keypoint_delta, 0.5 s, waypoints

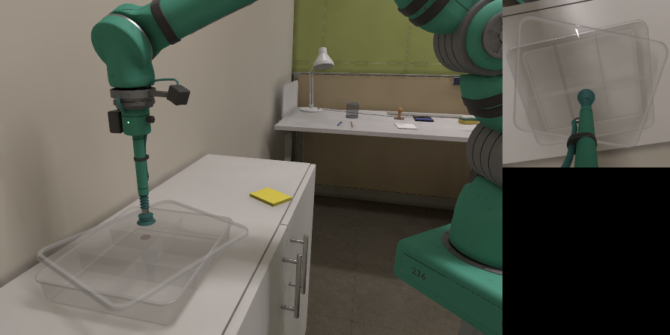R -186 294 593, 0 100 0, -29 0 -96, 40. Camera 389, 0 31 95, 100 0 0

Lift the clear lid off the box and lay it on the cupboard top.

R501531501488500461512500538
